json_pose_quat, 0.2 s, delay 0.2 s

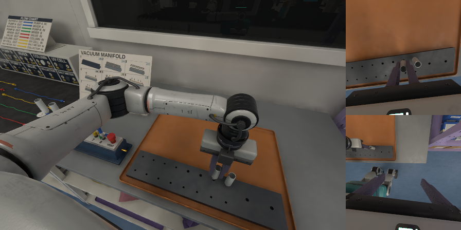R 307 -316 405, 0 0 -100, 0 -100 0, 128. L 414 16 73, 0 0 -100, 13 -99 0, 21. Base. Head 27 42. Camera 145 38 531, 66 34 -67, 45 -89 0
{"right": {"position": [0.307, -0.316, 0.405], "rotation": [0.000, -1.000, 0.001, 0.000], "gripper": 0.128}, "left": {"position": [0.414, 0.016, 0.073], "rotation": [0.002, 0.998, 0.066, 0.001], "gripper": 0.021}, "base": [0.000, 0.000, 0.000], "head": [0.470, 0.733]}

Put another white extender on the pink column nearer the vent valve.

{"left": {"position": [0.404, 0.083, 0.125], "rotation": [0.001, 0.998, 0.066, 0.000], "gripper": 0.000}, "head": [0.472, 0.733]}
